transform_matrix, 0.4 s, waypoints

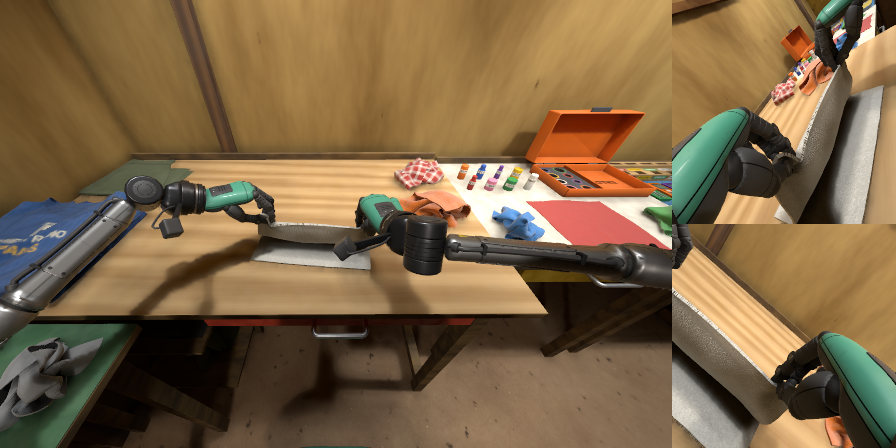R 540 -62 920, 44 9 -90, 87 19 45, 0, tips 14 50 120, 23 55 126, 4 57 126, -12 49 122, -28 51 109. L 568 168 917, 23 -38 -90, -47 76 -44, 0, tips 16 -48 120, 22 -59 125, 4 -58 124, -12 -54 121, -27 -56 109. Base. Head 0 32. Camera 164 0 1262, 75 0 -66, 0 -100 0
right matrix: -0.214 0.875 0.435 0.540 0.977 0.193 0.094 -0.062 -0.002 0.445 -0.895 0.920; gripper: 0.000; thumb: 0.014 0.050 0.120; index: 0.023 0.055 0.126; middle: 0.004 0.057 0.126; ring: -0.012 0.049 0.122; little: -0.028 0.051 0.109
left matrix: -0.850 -0.474 0.231 0.568 -0.527 0.760 -0.380 0.168 0.004 -0.444 -0.896 0.917; gripper: 0.000; thumb: 0.016 -0.048 0.120; index: 0.022 -0.059 0.125; middle: 0.004 -0.058 0.124; ring: -0.012 -0.054 0.121; little: -0.027 -0.056 0.109
base: 0.000 0.000 0.000
head: 0.001 0.551

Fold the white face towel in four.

right matrix: -0.167 0.854 0.493 0.523 0.986 0.148 0.077 -0.062 -0.007 0.499 -0.867 0.896; thumb: 0.019 0.071 0.108; index: 0.019 0.036 0.117; middle: 0.005 0.046 0.120; little: -0.028 0.052 0.109
left matrix: -0.863 -0.446 0.237 0.554 -0.505 0.765 -0.400 0.170 -0.003 -0.465 -0.885 0.894; thumb: 0.020 -0.069 0.108; index: 0.020 -0.041 0.117; middle: 0.004 -0.051 0.121
head: 0.000 0.553
